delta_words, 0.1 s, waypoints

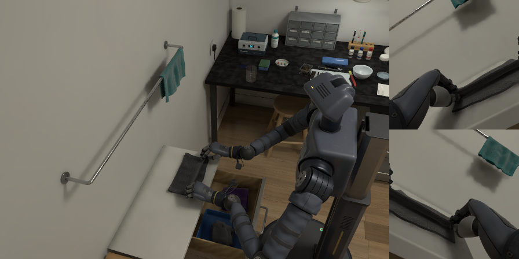R -30 1293 1191, -75 65 6, -63 -75 21, 0, tips 13 43 124, 22 51 126, 3 51 126, -13 47 122, -27 49 110. L -96 1293 994, -64 66 39, 63 75 -21, 0, tips 16 -41 125, 21 -54 126, 4 -50 127, -13 -47 122, -28 -48 109. Base. Camera 1458, -4 68 74, 100 6 0

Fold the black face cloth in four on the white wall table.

R down 3 away 1 tipaway 0t508541474i496474486m502487492r500500500l500501500 L down 2 tipaway 0 open 1t506455472i498527487m501514491r500499500l500500500 B500500500
